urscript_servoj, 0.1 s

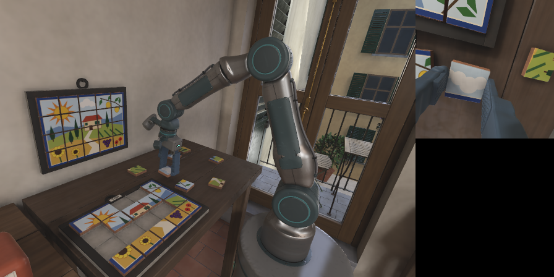R joints -2 17 111 -2 46 100, 537 14 907, 12 -2 -99, 99 -11 12, 54. Torso joints 46. Base. Camera 27 610 1332, 44 -83 -35, -86 -50 10
servoj([-0.0385, 0.2882, 1.9323, -0.0331, 0.8000, 1.7410])
rq_move(101)
set_torso([0.046])
set_base([0.000, 0.000, 0.0000])

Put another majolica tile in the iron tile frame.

servoj([-0.0735, 0.2786, 1.9287, -0.0166, 0.8041, 1.6519])
rq_move(117)
set_base([0.000, 0.000, 0.0001])
